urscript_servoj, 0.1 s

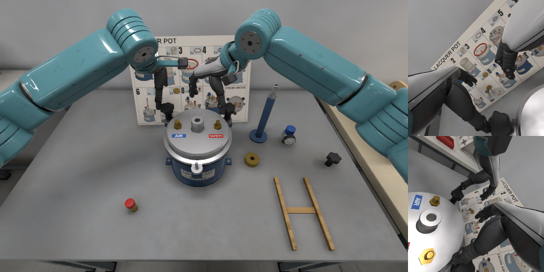R joints 87 19 -66 83 68 -70 9, 593 -9 945, -1 0 -100, 64 77 0, 96, tips 24 -12 123, 21 99 126, 4 99 125. L joints 85 25 -65 91 42 -91 60, 626 122 945, -1 0 -100, -99 -10 1, 94, tips 6 10 122, 22 -99 126, 4 -99 126. Torso joints 233. Base. Head 0 50. Camera 176 1 1282, 64 0 -77, 0 -100 0
servoj([1.5116, 0.3371, -1.1541, 1.4543, 1.1937, -1.2237, 0.1547]) # right
rq_move(0) # right
set_thumb([0.024, -0.012, 0.123]) # right
set_index([0.021, 0.099, 0.126]) # right
set_middle([0.004, 0.099, 0.125]) # right
servoj([1.4799, 0.4332, -1.1304, 1.5834, 0.7267, -1.5858, 1.0526]) # left
rq_move(5) # left
set_thumb([0.006, 0.010, 0.122]) # left
set_index([0.022, -0.099, 0.126]) # left
set_middle([0.004, -0.099, 0.126]) # left
set_torso([0.233])
set_base([0.000, 0.000, 0.0000])
set_head([-0.0017, 0.8725])

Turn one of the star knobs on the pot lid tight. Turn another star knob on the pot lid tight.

servoj([1.5161, 0.3322, -1.1390, 1.3667, 1.2205, -1.2058, 0.0656]) # right
rq_move(25) # right
set_thumb([0.019, -0.003, 0.125]) # right
set_middle([0.004, 0.098, 0.125]) # right
servoj([1.4925, 0.3647, -1.1424, 1.5271, 0.7066, -1.5864, 1.0632]) # left
rq_move(24) # left
set_thumb([0.011, 0.002, 0.125]) # left
set_index([0.021, -0.098, 0.126]) # left
set_base([0.000, 0.000, 0.0001])
